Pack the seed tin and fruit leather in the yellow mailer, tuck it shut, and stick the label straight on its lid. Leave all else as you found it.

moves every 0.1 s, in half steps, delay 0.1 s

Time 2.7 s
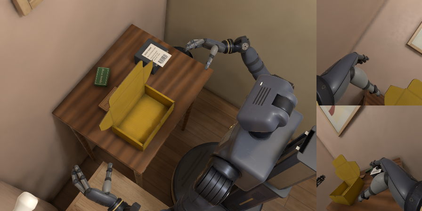C566 R550785431432519429427470561096t515488623i521606624m504606625r487607622l472604602e650835414 L453765305477505597590539520096t515512623i521394624m504394625r487393622l472396602e529841272

hold
Rm500498500
Ri498500500m500481499r500489501l500498501
Ri496500500m500456485r500458494l502476507
Ri495500500m502444462r502436467l506446496
Rm502457456r503448447l507438468
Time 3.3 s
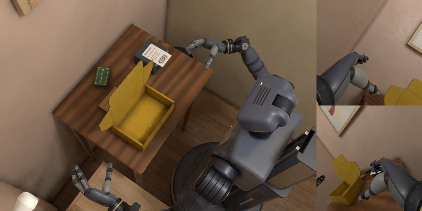C566 R550785431432519429427470561087t515488623i518605624m504574618r487579621l473591608e650835414 L453765305477505597590539520096t515512623i521394624m504394625r487393622l472396602e529841272

Ri498500500m502481467r502476454l504461454
Rr501496475l502487462
Rm500499494r500500493l500501483
Rm500500496
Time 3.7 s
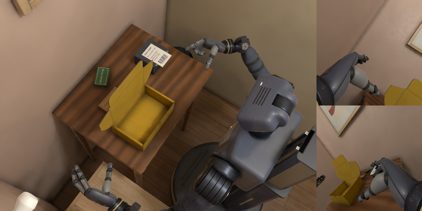C566 R550785431432519429427470561072t515488623i516605624m506544578r490540569l478539563e650835414 L453765305477505597590539520096t515512623i521394624m504394625r487393622l472396602e529841272

R500496500r500500498 L500496500
R500488500l501500499e500490500 L500488500e500490500
R500478500e501478498 L500478500e502478501
R500468500e501466498 L500468500e504466501
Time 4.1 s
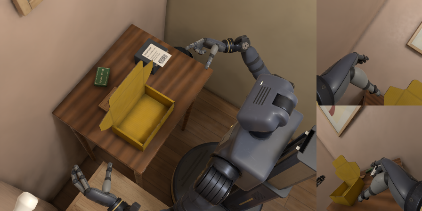C566 R550783431432519429427470561072t515488623i516605624m506544575r490540566l479539560e650834414 L453763305477505597590539520096t515512623i521394624m504394625r487393622l472396602e528840272

R500460500e500460500 L500460500e500460500
R500450500e500456506 L500450500e494454498
R500448500e499454508 L500448500e491454495
R500454500e500456504 L500454500e497456497
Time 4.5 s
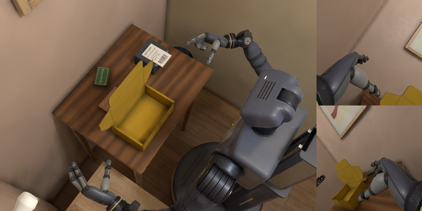C566 R550773431432519429427470561072t515488623i516605624m506544575r490540566l479539560e650825415 L453754305477505597590539520096t515512623i521394624m504394625r487393622l472396602e528832272

R500458500e500458500 L500458500e500460500
R501458498e501460498 L500458500e501460503
R500458500e500458500 L500458500e500458500
R500458500e500458500 L500458500e500458500
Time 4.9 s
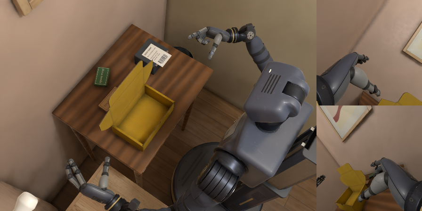C566 R550764431432519429427470561072t515488623i516605624m506544575r490540566l479539560e650816416 L453744305477505597590539520096t515512623i521394624m504394625r487393622l472396602e527822271

R500460500e501460498 L500460500e502460501
R500460500e501460498 L500460500e502460501
R500458500e500458500 L500458500e500458500
R500456500e500458500 L500458500e500458500
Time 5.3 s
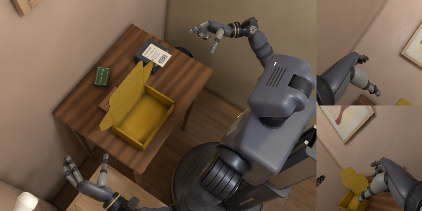C566 R550755431432519429427470561072t515488623i516605624m506544575r490540566l479539560e650807416 L453735305477505597590539520096t515512623i521394624m504394625r487393622l472396602e527813271

R500458500e500458500 L501458498e500458500
R500460500e501460498 L501460498e502460501
R500460500e501460498 L500460500e502460501
R500460500e501460498 L500460500e502460501
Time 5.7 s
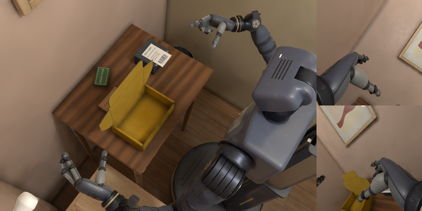C566 R550746431432519429427470561072t515488623i516605624m506544575r490540566l479539560e650798416 L453726305477505597590539520096t515512623i521394624m504394625r487393622l472396602e527804271

R500460500e501460498 L500460500e502460501
R500460500e501460498 L500458500e500460500
R500462500e500460496 L500462500e503460503
R500470500e502462490 L502470501e512464507
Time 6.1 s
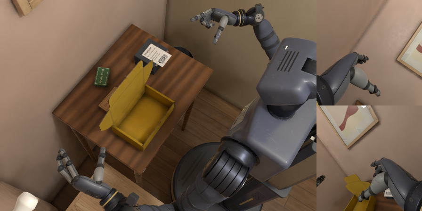C566 R550737431432519429427470561072t515488623i516605624m506544575r490540566l479539560e650789416 L453717305477505597590539520096t515512623i521394624m504394625r487393622l472396602e527795271

R500482500e502476490 L500484500e511476506
L500494500
L500498500
hold
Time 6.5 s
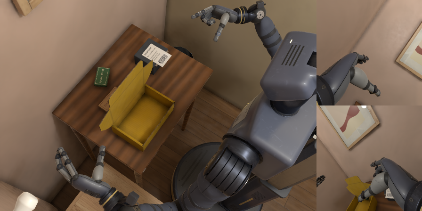C566 R550734431432519429427470561072t515488623i516605624m506544575r490540566l479539560e650784414 L453714305477505597590539520096t515512623i521394624m504394625r487393622l472396602e529790272

hold
R503498499
B501500501
B510500508
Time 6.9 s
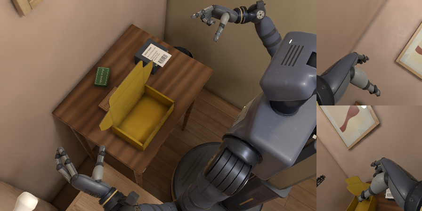C566 R550734431432519429427470561072t515488623i516605624m506544575r490540566l479539560e650784414 L453714305477505597590539520096t515512623i521394624m504394625r487393622l472396602e529790272

B526500521
R492502504 B541501534
L487506506 B549502541
B551502542
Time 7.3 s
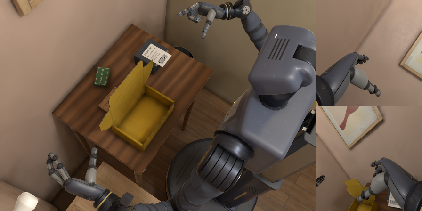C566 R533734434437519424423469556072t515488623i516605624m506544575r490540566l479539560e637784422 L445714302470505595588539526096t515512623i521394624m504394625r487393622l472396602e524790274

R499498497 L500500496 B546502537
B535501528
B519500514
R509498499 L508496501
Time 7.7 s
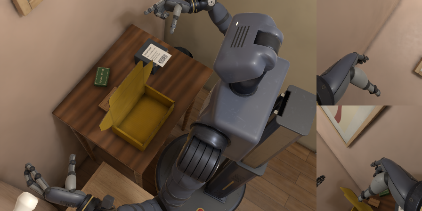C566 R506734437446520418417470548072t515488623i516605624m506544575r490540566l479539560e610784437 L432715296460505592585539535096t515512623i521394624m504394625r487393622l472396602e514790276

hold
hold
L498500499
hold
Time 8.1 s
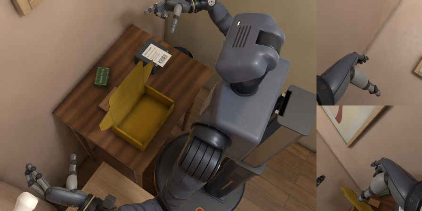C566 R507734437446519418418469548072t515488623i516605624m506544575r490540566l479539560e608784437 L434714296460504592585539535096t515512623i521394624m504394625r487393622l472396602e513790277

hold
hold
R501500498t500501500i500499500
R487504495507498494500t500509501i499491501
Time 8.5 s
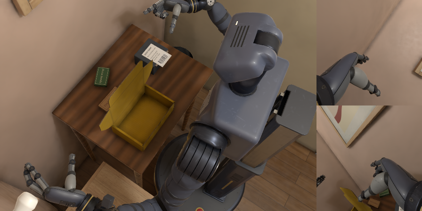C566 R507734437446519418418470548072t515488623i516605624m506544575r490540566l479539560e608784437 L433714296460505592585539535096t515512623i521394624m504394625r487393622l472396602e513790277

R469510493515498489500t500511501i499489501
R456514488523496485500t500508501
R446518484527494480500t500502501i500497501
R443520481529494479500t500509501i501491501m500500498r500501499l500500499
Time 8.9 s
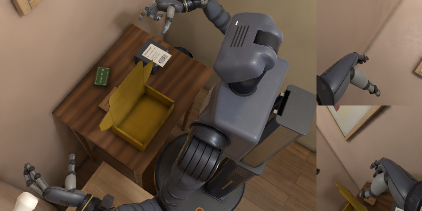C566 R499737435450534420414472542056t515498624i515594625m506544575r490540566l479539560e605780445 L433714296460505592585539535096t515512623i521394624m504394625r487393622l472396602e513790277

R441524480529496479500t500503500i500499500m500500499r500501500
R441528482531496480500
R441532482531496480500m500500501
R441540482531496480500
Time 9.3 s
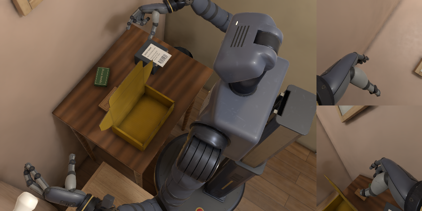C566 R487744431461558429408478532052t515501625i515592625m506544574r490541566l479539559e594772458 L433714296460505592585539535096t515512623i521394624m504394625r487393622l472396602e513790277

R439546479531496480500t500499500
R439554479532496482500
R441560482533496485500
R442566485533496485500
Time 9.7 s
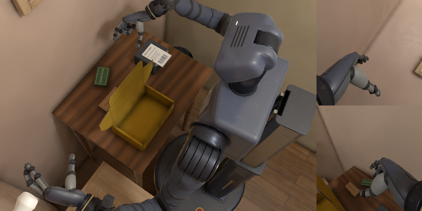C566 R474756427473578444404485525053t515500625i515593625m506544574r490541566l479539559e578767463 L433714296460505592585539535096t515512623i521394624m504394625r487393622l472396602e513790277

R442570485533496485500
R442574485533496485500
R442576485533496485500
R444576485533494485500
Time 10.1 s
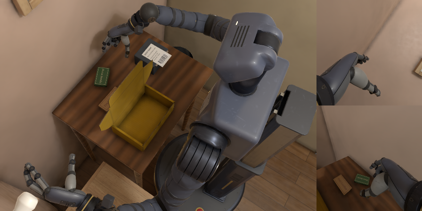C566 R462772425485592464402491518053t515500625i515593625m506544574r490541566l479539559e564766460 L433714296460505592585539535096t515512623i521394624m504394625r487393622l472396602e513790277

R443578487535494487500
R445576488534494489500
R447572487531496490500
R457560490526496493500
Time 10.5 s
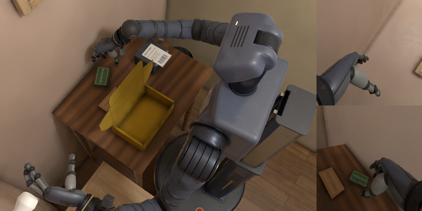C566 R450789423496599488401498512053t515500625i515593625m506544574r490541566l479539559e550766454 L433714296460505592585539535096t515512623i521394624m504394625r487393622l472396602e513790277

R469544493519496494500
R484522496511498498500
R496506499
hold
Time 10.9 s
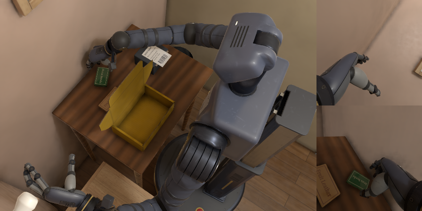C566 R445797422500600500400500510053t515500625i515593625m506544574r490541566l479539559e543766448 L433714296460505592585539535096t515512623i521394624m504394625r487393622l472396602e513790277

hold
R499522502
R499548502
R500562500
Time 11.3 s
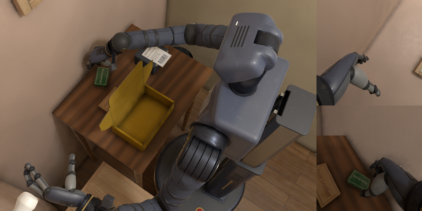C566 R445800423500600500400500510053t515500625i515593625m506544574r490541566l479539559e543766448 L433714296460505592585539535096t515512623i521394624m504394625r487393622l472396602e513790277

R499562502t500503500i500495500
R500556500t500504500i500494500
R500544500t500504500i500494500
R501524498t500504500i500494500
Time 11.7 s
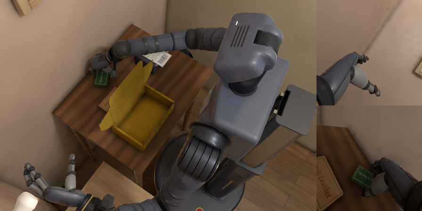C566 R445813423500600500400500510048t515503625i515588625m506544574r490541566l479539559e545770445 L433714296460505592585539535096t515512623i521394624m504394625r487393622l472396602e513790277

Rt500504500i500494500
Rt500504500i500494500
Rt500504500i500495500
Rt500504500i500495500
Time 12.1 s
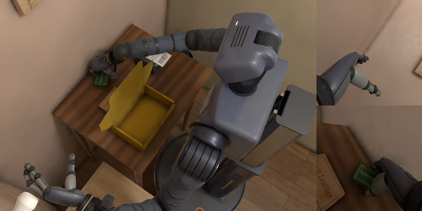C566 R445814423500600500400500510041t515507625i515582625m506544574r490541566l479539559e546771444 L433714296460505592585539535096t515512623i521394624m504394625r487393622l472396602e513790277

Ri500495500
Rt500499500i500499500
Rt500507500i501493500m500500499r500500499
Rt501515499i502486498m500500497r500500497l500500497
Rt501521498i502480497l501500497
R500496500m500500497r500500497
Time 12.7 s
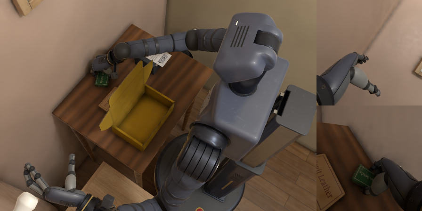C566 R445814423500600500400500510036t515510625i515578625m506544573r490541564l479539558e546771444 L433714296460505592585539535096t515512623i521394624m504394625r487393622l472396602e513790277

R500476500t501522497i502479496m500500497r500500497l501501498
R500452500m500500497l500500498
R502432501497496501500m500500497r500500497l500500498
R507420498496492500500m500500497r500500497l500500498
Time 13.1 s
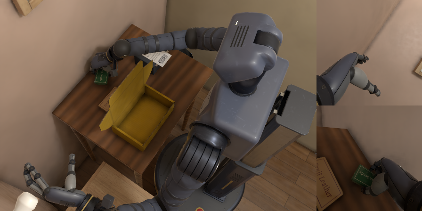C566 R445808422500600500400500509035t515510625i515578625m506544569r490541561l479540555e545770445 L433714296460505592585539535096t515512623i521394624m504394625r487393622l472396602e513790277

R515408493494488500500
R524402488493484502500m500500497r500501497l500501498
R530400483495482502500
R534402483497482501500t502521497m501500497l500501498
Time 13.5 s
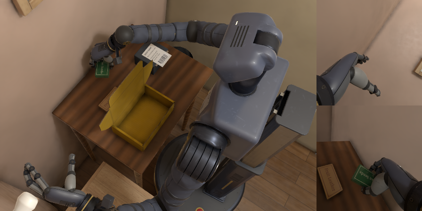C566 R449788421498600496400498500035t515510625i515578625m506544566r490541558l479540553e545765451 L433714296460505592585539535096t515512623i521394624m504394625r487393622l472396602e513790277

R537404480497482501500e496466528
R541406477497482501500m500501498r499501499l500501499
R544408474497482501500
R545410472500482500500
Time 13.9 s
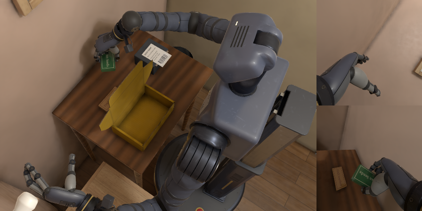C566 R457768416498600494401497486036t516510624i515578625m507545563r490542557l478541551e544758456 L433714296460505592585539535096t515512623i521394624m504394625r487393622l472396602e513790277

R547410471500482500500
R548412469500480500500
R549414465502480501500
R553418460502480501500
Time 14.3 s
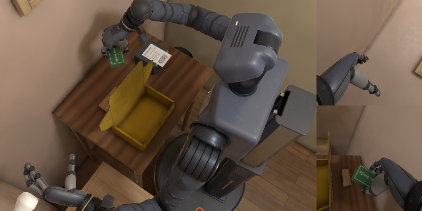C566 R467749409497600494404496472036t516510624i515578625m506545563r490542556l478542551e541751459 L433714296460505592585539535096t515512623i521394624m504394625r487393622l472396602e513790277

R557422457502480501500
R561430452502480501500e478448507
R565440445503480499500e484438515
R570456439503478499500e486432514
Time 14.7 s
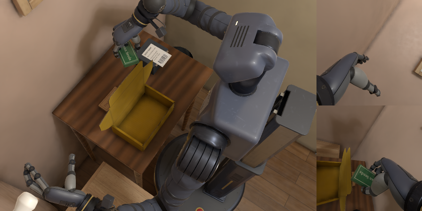C566 R480733400497600496409496458036t516510624i515578625m506545563r490542556l478542551e536742460 L433714296460505592585539535096t515512623i521394624m504394625r487393622l472396602e513790277

R570482432505476498500e482456502
R565510428505474498500e478486485
R555542433505474498500e484516479
R543568441505474498500
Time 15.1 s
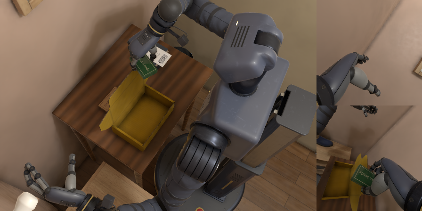C566 R494731385498600500418498443036t516510624i515578625m506545563r490542556l478542551e532733461 L433714296460505592585539535096t515512623i521394624m504394625r487393622l472396602e513790277

R530584454505476498500
R518594464503478497500
R507600475503478499500
R500602483500480500500
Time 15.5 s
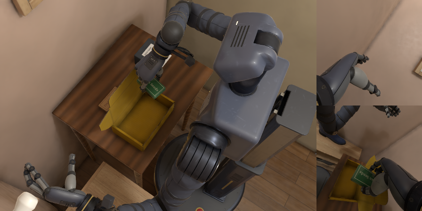C566 R500750376500600503430502429036t516510624i515578625m506545563r490542556l478542551e533743457 L433714296460505592585539535096t515512623i521394624m504394625r487393622l472396602e513790277

R496602488498482499500
R492602493498484499500
R488600498497486501500
R485594501496486500500
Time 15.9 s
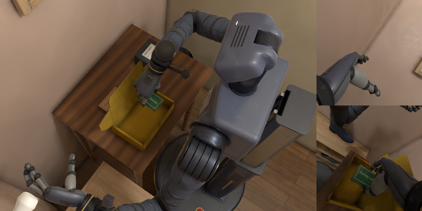C566 R499772374500600503440502420036t516510624i515578625m506545563r490542556l478542551e543756457 L433714296460505592585539535096t515512623i521394624m504394625r487393622l472396602e513790277

R486576503496488500500
R490556505496492499500
R495528502498496499500
R498508499
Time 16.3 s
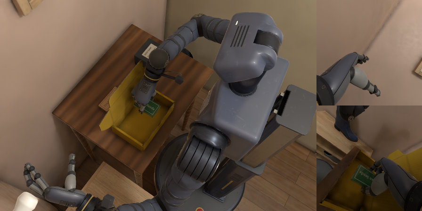C566 R496787374500600500446500416036t516510624i515578625m506545563r490542556l478542551e551763457 L433714296460505592585539535096t515512623i521394624m504394625r487393622l472396602e513790277

hold
hold
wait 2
R499518502 L505514508499502497500t500492501i500508501m500508500r500509500l500506503
R497538503500502500500 L511530517495504496500t500489501i500512501m500512500r500512500l500509505
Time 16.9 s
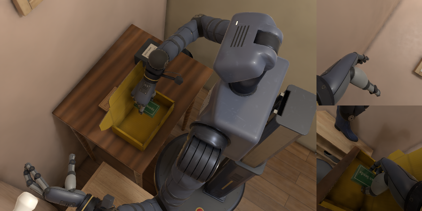C566 R496788374500600500446500416036t516510624i515578625m506545563r490542556l478542551e551763457 L433714296460505592585539535096t515512623i521394624m504394625r487393622l472396602e513790277

R497556501 L514546526491504495500t500488501i500513501m500512500r500512500
R500562500 L516554532490506492500t500488500i500511500m500512500r500512500l501506503
R500564500 L519562535486508491500t500488500i500511500m500512500r500512500l501508503
R500560500 L520564537482508491500t500488500i500511500m500512500r500512500l501510502
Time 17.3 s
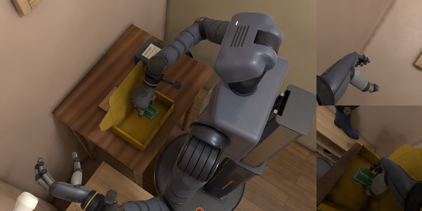C566 R495799374500600500445500416036t516510624i515578625m506545563r490542556l478542551e556767456 L436723302464511592588537530075t515499624i521409626m504407625r488407622l472405607e521792279

R500550500 L520564537480510490500t500488500i500511500m500512500r500512500l500510501
R500538500 L520564537478512490500t500489500i500512500m500512500r500512500l500512500e549494467
R500530500 L524560539478514492500t500490500i500505500m500507500r500505500l500511500e546490457
R500524500t501516498i501484497r500501499 L528554538478514492500t500498500i500506500m500505500r500505500l500506500
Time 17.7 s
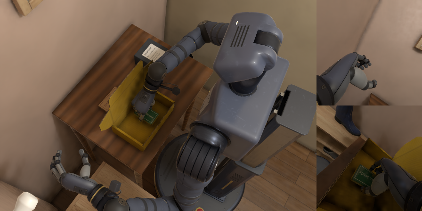C566 R495810374500600500445500416036t516510624i515578625m506545563r490542556l478542551e559770454 L440738310472527592592534518046t515484624i521423626m504423625r488423622l473418609e531793277

R500516500t500506500i500495500r500501500 L533550536479516492500t500498500m500503500r500503500l500504500
R500500500t500499500i500501500r500499500 L539548532479518494500t500498500m500501500
R500472500t500498500i500502500r500499500 L547546524479520494500t501484497i500508498m500504499
R500444500t500497500i500503500 L554544516481520495500t500497500i500502500m500501500
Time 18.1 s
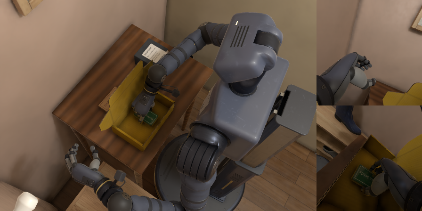C566 R495813374500600500445500416037t516509624i515579626m506545563r490542556l478542551e560771454 L448750317484543589595531502036t515480624i521429626m504428625r488428622l473425609e539791272

R500424500t500496500i500504500 L559544509480518497500t500501500i500499500
R502412501499500502500t500496500i500507500m500499504r500499502l500499503 L561544502479518499500
R504404501498496512500i500508500m500499506r500499506 L562540493480520497500
R506398502495494519500r500499505l501498506 L562536489480522497500i500499500e545480476
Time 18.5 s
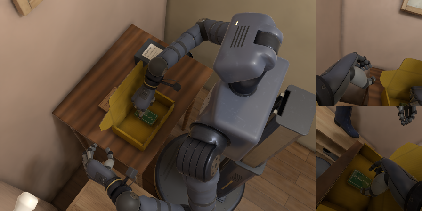C566 R495798374499600500445499416044t516505624i515583626m506545563r490541557l478541551e556767456 L461760319497556583595527484032t515476624i521430625m504429625r488428622l473426609e549788267

R505394504493490523500m500500506l500499503 L562530483480522497500e541476477
R504392508495486524500t499500500m500500506r500500502l500500503 L562524476482522496500e537474471
R500390511496482522500r500500502l500500502 L560514471483522494500e529470464
R498392510497480520500 L555504467484522492500
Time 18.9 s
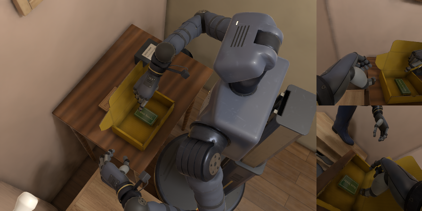C566 R496775375483598495453488413048t516504624i515589626m506544571r490540562l478540556e554760461 L475768315511567573592521466033t515477624i521429625m504429625r488428622l473426609e558783262

R496392511497478520500m500500501r500500502 L547494466486522493500
R494392515495474519500r500500502l501500501 L540488466490520492500
R488394521495472519500r500500502 L532486471492516493500
R483398523494474521500r500500502l501500501 L521488478494512493500
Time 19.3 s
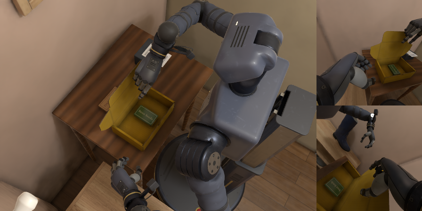C566 R494752377469594489471479407047t515504624i515589626m506544574r490540564l478540558e549749466 L486767308526573563586513451033t515477624i521429625m504429625r488428622l473426609e561776253

R472408528490474520500 L511492489
R464420533488472521500l500499501
R456442539485472522500
R449466540484472520500
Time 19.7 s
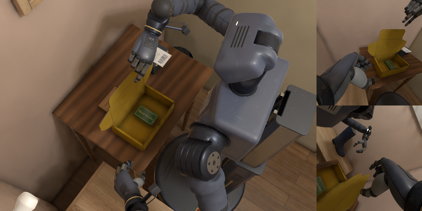C566 R488731383458587475494470405047t515504624i515589626m506544574r490540566l479539559e547742467 L489765304531574560584509446033t515477624i521429625m504429625r488428622l473426609e561773250

R442494540485470518500
R440518540487468518500
R444546537492468516500
R447564533496468516500
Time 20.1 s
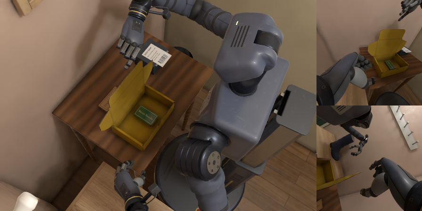C566 R477728391454577456520461410047t515504624i515589626m506544574r490540566l478539560e544748463 L489765305531574560584509446033t515477624i521429625m504429625r488428622l473426609e561773250

R458578527503466514500
R467588520510464514500
R473596515512466513500
R476600512514468514500
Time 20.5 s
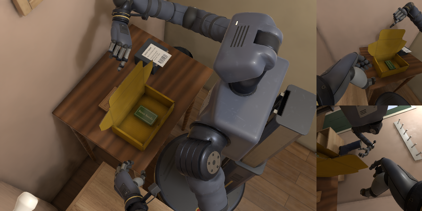C566 R467744397459573445546464419047t515504624i515589626m506544574r490540566l478539560e539753456 L489765305531574560584509446033t515477624i521429625m504429625r488428622l473426609e561773250

R481604510516470515500
R485608507518470515500
R487608506518474515500e486506480
R488608504515476516500e489506483
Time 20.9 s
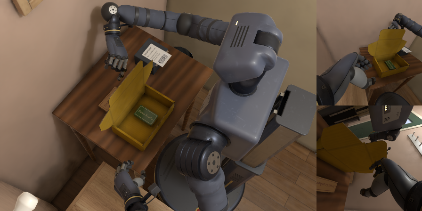C566 R463767399465575444567478429047t515504624i515589626m506544574r490540566l478539560e535755450 L489765305531574560584509446033t515477624i521429625m504429625r488428622l473426609e561773250

R490608505515480516500
R490602503513482516500
R493582502511486515500
R496560500508492512500
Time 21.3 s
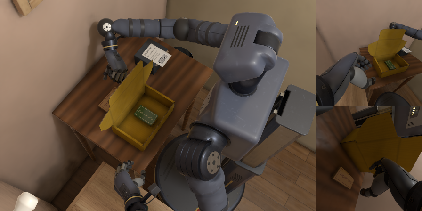C566 R461790400465577446579494440047t515504624i515589626m506544574r490540566l478539560e533758446 L489765305531574560584509446033t515477624i521429625m504429625r488428622l473426609e561773250

R499532502
R500510500
R500500500
R500498500500500500500
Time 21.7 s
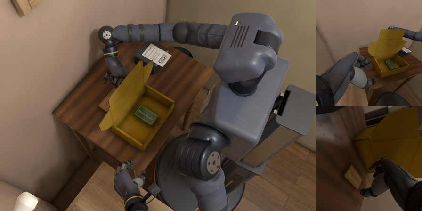C566 R460798400463577447582500442047t515504624i515589626m506544574r490540566l478539560e533759444 L489765305531574560584509446033t515477624i521429625m504429625r488428622l473426609e561773250

R500502500
R496520494
R490542486
R488556481
R488560481t500504500i500497500
